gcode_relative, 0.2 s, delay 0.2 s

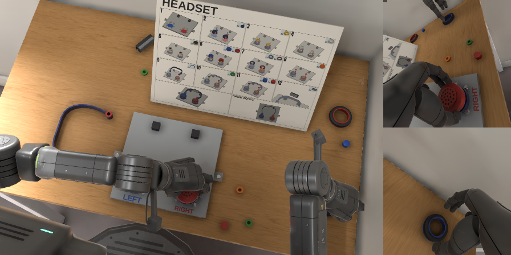R 333 -467 45, 0 0 -100, 0 -100 0, 68, tips 14 5 124, 23 88 126, 7 89 125, -10 40 66, -21 39 60. L 286 -129 46, 1 0 -100, -42 91 0, 52, tips 15 -11 125, 24 -79 126, 6 -79 125, -10 -40 66, -21 -39 60. Base. Camera 55 -177 1083, 35 7 -93, 21 -98 1

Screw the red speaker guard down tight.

T1 G91 G1 X0.4 Y-0.2 Z-0.3 A0.0 B0.0 C0.0 S68.6
T2 G91 G1 X0.1 Y-0.4 Z0.0 A-0.3 B0.0 C-20.3 S35.7
T2 M100 (thumb) -0.5 -1.5 -0.1
T2 M100 (index) -0.1 2.6 0.0
T2 M100 (middle) 0.0 2.1 -0.9
T2 M100 (ring) 0.1 0.1 -2.6
T2 M100 (little) 0.5 -0.5 -1.3
